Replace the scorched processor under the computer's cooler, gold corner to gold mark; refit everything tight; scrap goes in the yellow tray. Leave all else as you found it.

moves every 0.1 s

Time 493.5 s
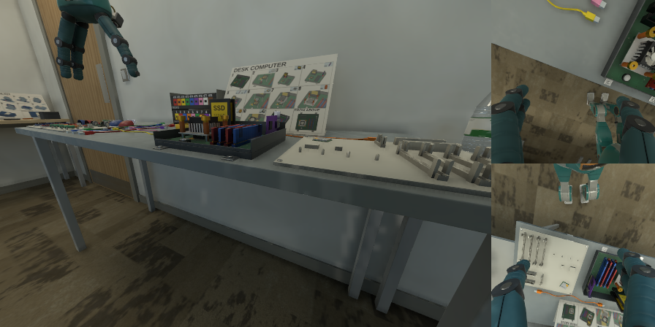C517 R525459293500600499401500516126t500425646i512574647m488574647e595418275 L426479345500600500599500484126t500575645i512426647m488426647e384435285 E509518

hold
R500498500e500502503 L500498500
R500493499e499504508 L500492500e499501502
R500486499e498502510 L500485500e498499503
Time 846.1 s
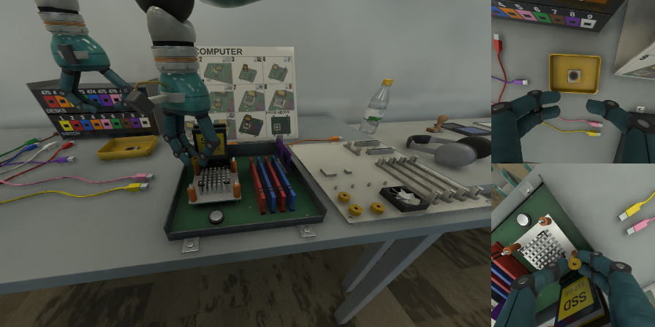C533 R476542318500600500406500535014t500484645i512515647m488515646e547470299 L417527352498600509598500520033t500526630i512476631m488475631e403467273 E492533

R500500501500440499500m500502500
R500500501500440499500m500501500
R500501501500442499500t500500501i500499501m500500501
R500500501500461500500t500502501i500497501m500498501e499498500
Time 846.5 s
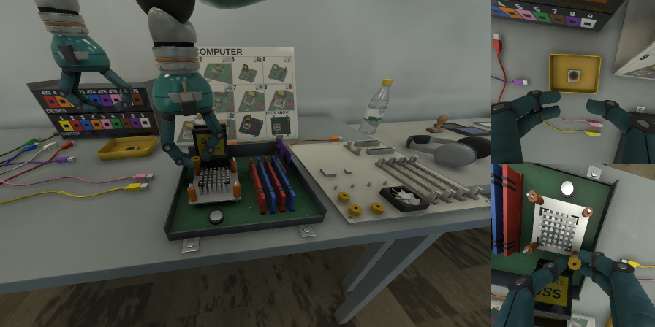C533 R476542318500600500413500450016t500483644i512515646m488516646e547470299 L417527352498600509598500520033t500526630i512476631m488475631e404467273 E492533

R500500500500485500500t500502501
R500500500500497500500t500503501i500495500m500496501
Rt500504500i500500499m500496500
R500500500t500501500i500499500m500499500
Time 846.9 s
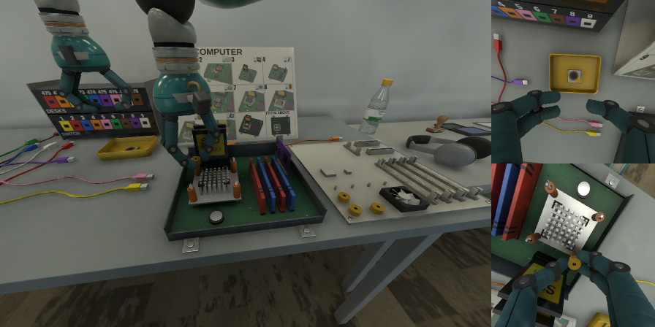C533 R476542318500600500421500438012t500485646i512514647m488514647e547469299 L417527352498600508598500520033t500526630i512476631m488475631e404467273 E492533

Rt500506497i500494498m500496498
Rt500511495i500489496m500492496
Rt500513494i500488496m500490496
R500500500500502500500m500490496
R500500500500516500500i500490496
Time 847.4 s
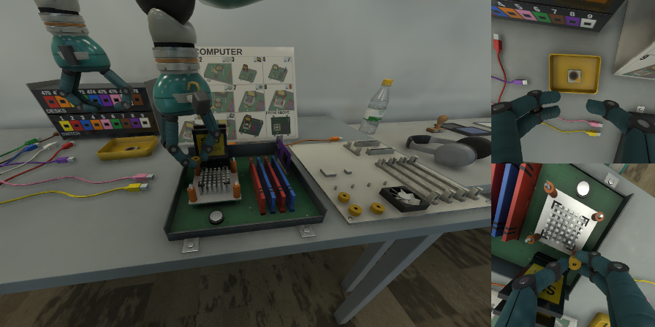C533 R476542318500600500419500441009t500486645i512511647m488513646e547469299 L417527352498600509598500520033t500526630i512476631m488475631e404467273 E492533

R500500500500532500500t500513495
R500500499500540500500
R500500499500542501500e501498501
R500500499500542501500
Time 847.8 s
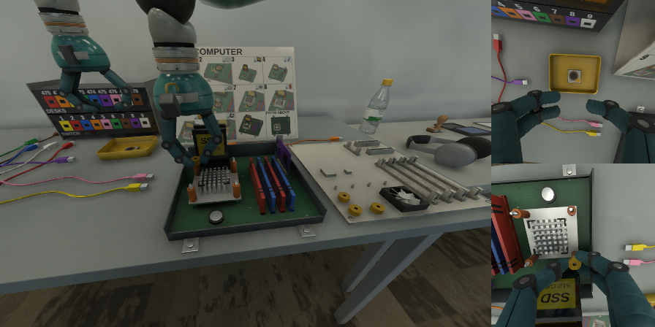C533 R476542318499600500400499496009t500486645i512511646m488513646e547469299 L417527352498600508598500520033t500526630i512476631m488475631e404467273 E492533

R500500499500540500500
R500500500500526500500t500515493i500489496m500487495
R500500501500511500500t500517492i500489495m500485494
Rt500518491m500483493
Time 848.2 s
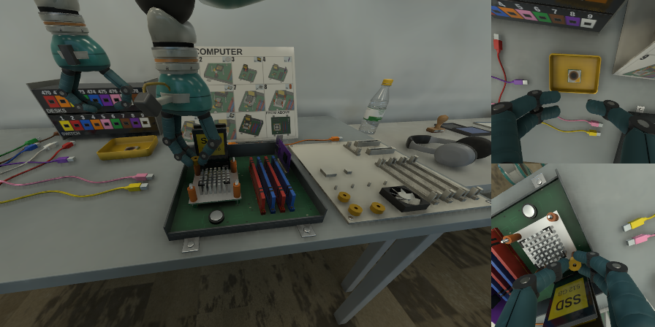C533 R476542318500600500404500527008t500487645i512509646m488514646e547470299 L417527352498600509598500520033t500526630i512476631m488475631e403467273 E492533

hold
R501499501501502500500
R500499501501520500500
R500499501500539500500
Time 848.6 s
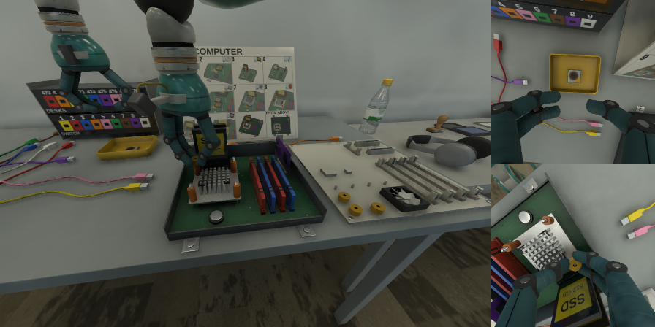C533 R476542317500600500411500545007t500487644i512508645m488514646e547470299 L417527352498600509598500520033t500526630i512476631m488475631e403467273 E492533

R500499501500533500500e499498500
R501499502500515500500
R501499502
Rt500517492i500493497m500482492
Rt500514494i500494498m500485494
Rt500505498i500498499m500494498
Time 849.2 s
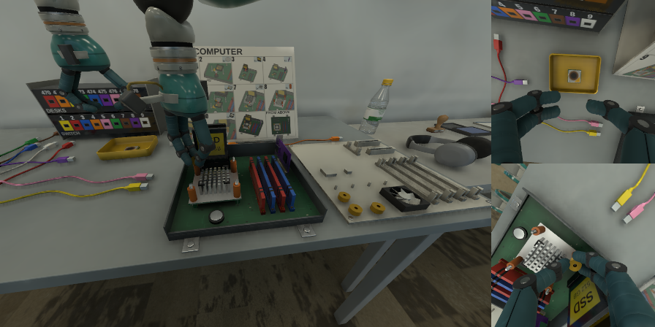C533 R476542317500600500423500563006t500487644i512507645m488514646e547469299 L417527352498600509598500520033t500526630i512476631m488475631e403467273 E492533

Rt500499500i500501500m500501500
Rt500498500i500502500m500502500
Rt500497500i500502500m500503500
Rt500497500i500504500m500503500
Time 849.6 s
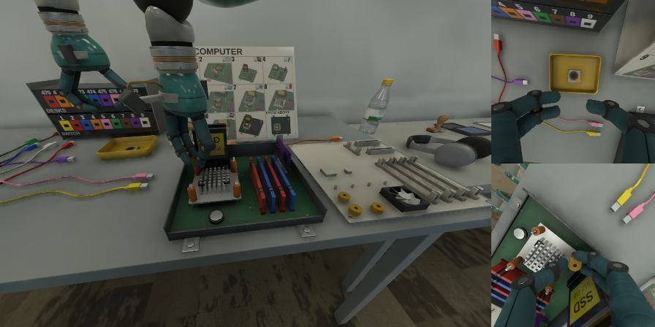C533 R476542317500600500423500564012t500484645i512510646m488517647e547469299 L417527352498600509598500520033t500526630i512476631m488475631e403467273 E492533

R502499502t500494500i500510500m500505500
R501492501t500496500i500511500m500503500
R502484499t500497500i500510500m500501500
R512481496500497500500i500504501
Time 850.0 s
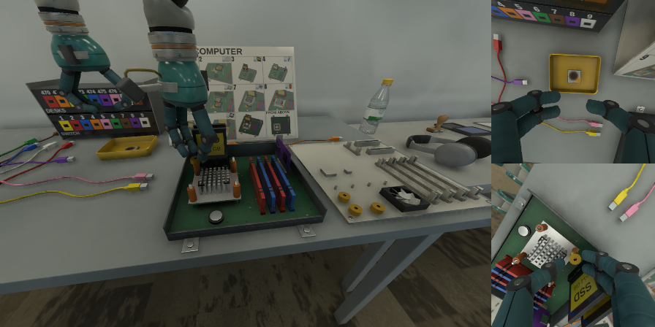C533 R477538317500600500422500563025t500479645i512522646m488521647e548467299 L417527352498600509598500520033t500526630i512476631m488475631e403467273 E492533

R527483493500493500500
R542489491500488500500t500503500i500497500m500497499
R552496489500485500500t500500501i500498500m500499500e552491500
R555500487499484500500
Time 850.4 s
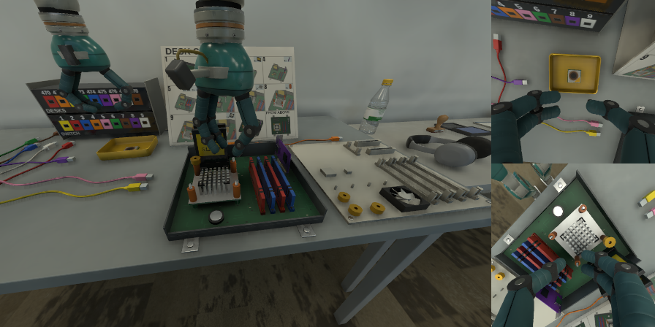C533 R495534313499600501412499548023t500480645i512520647m488519646e565463300 L417527352498600509598500520033t500526630i512476631m488475631e403467273 E492533

R555500486499484499500
R556501486500483499500t500499500
R556500487500483499500
R556500487499484499500
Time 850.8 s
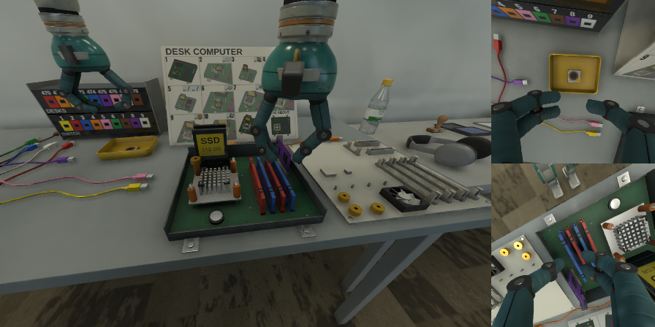C533 R520534307500600501403499525024t500479646i512520647m488520647e589461295 L417527352498600509598500520033t500526630i512476631m488475631e404467273 E492533

R555500487499485499500e549490476
R555501487500484500500e549488471
R555501487500484500500
R554505487499483499500
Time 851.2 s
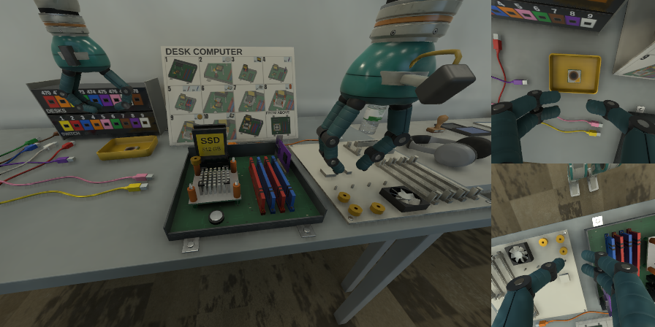C533 R543534301499600501400499501025t500479646i512520647m488520647e611457282 L417527352498600508598500520033t500526630i512476631m488475631e404467273 E492533

R550509489499482499500
R539522491500487499500
R524533495
R512533497
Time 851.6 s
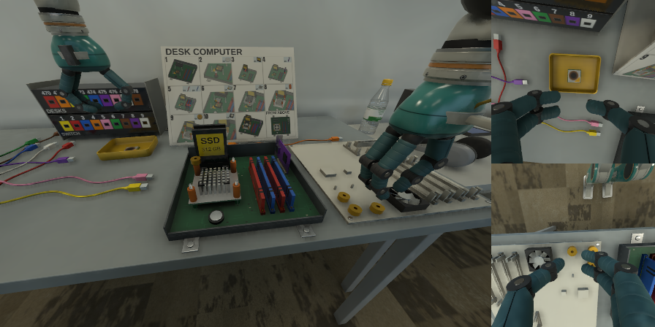C533 R557543298500600500401500486025t500479646i512520647m488520647e622458272 L417527352498600509598500520033t500526630i512476631m488475631e403467273 E492533

R504523500
R500512500
hold
hold
hold
